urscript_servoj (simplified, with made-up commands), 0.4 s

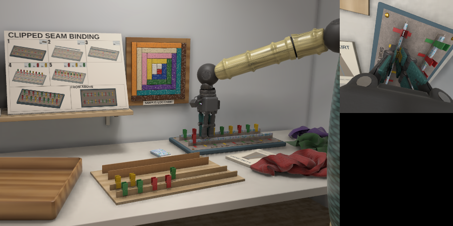R joints 102 23 61 75 108 70 -38, 897 -96 852, 0 0 -100, 100 -10 0, 11. Torso joints 602. Base. Camera -306 699 1200, 87 -46 -19, -46 -89 2
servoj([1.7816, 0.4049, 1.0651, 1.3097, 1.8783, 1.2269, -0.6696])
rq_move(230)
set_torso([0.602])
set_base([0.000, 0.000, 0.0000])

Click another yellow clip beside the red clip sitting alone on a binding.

servoj([1.7645, 0.4024, 1.0582, 1.3077, 1.8675, 1.2078, -0.6662])
rq_move(255)
set_base([0.000, 0.000, -0.0001])
